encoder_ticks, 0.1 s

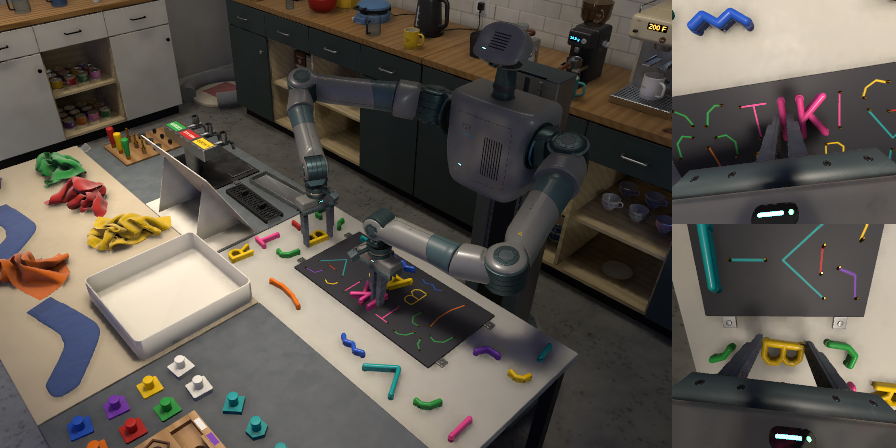R joints 101 57 -123 120 -97 66 -19, 496 -327 24, 0 0 -100, 99 -13 0, 79. L joints 75 19 -86 100 -104 91 81, 564 18 25, 0 0 -100, 0 -100 0, 10. Torso joints 635. Base. Camera 1480 905 1171, -54 -62 -57, -75 66 -1
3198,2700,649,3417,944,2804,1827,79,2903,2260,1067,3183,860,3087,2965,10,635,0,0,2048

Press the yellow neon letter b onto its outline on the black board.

3199,2700,649,3417,946,2806,1826,64,2901,2259,1065,3181,858,3086,2964,20,635,0,0,2048
